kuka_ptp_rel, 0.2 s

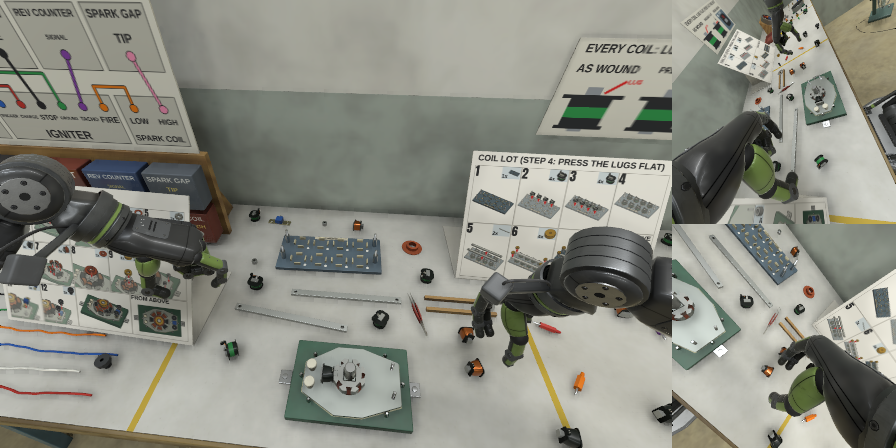R joints 65 64 -64 131 70 -88 50, 360 -220 931, -33 -7 -94, 92 22 -33, 44, tips 15 17 124, 24 76 126, 6 76 125, -10 40 66, -22 39 60. L joints 31 65 -11 122 100 -87 -25, 360 255 1005, -1 0 -100, -36 93 0, 37, tips 15 -11 114, 15 -83 115, 6 -43 74, -10 -40 66, -21 -39 60. Torso joints 406. Base. Head 6 41. Camera 106 9 1382, 75 7 -66, 10 -100 0

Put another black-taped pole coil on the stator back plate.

R: PTP_REL {A1 -1.17, A2 4.95, A3 1.25, A4 -0.81, A5 0.88, A6 0.36, A7 3.47}
R: GRIP(43.8)
L: PTP_REL {A1 0.04, A2 -0.04, A3 -0.05, A4 -0.06, A5 -0.03, A6 -0.03, A7 -0.03}
L: GRIP(37.6)
